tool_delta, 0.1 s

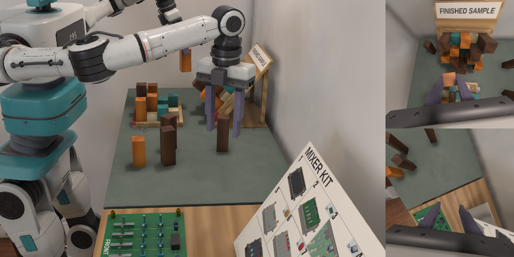R 77 445 972, 0 100 0, 87 0 -49, 58. L -27 426 1646, 36 93 10, 26 0 -97, 37. Camera 675, 0 42 91, 100 -1 0

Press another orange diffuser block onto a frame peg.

R500500500 L458520526496499510463
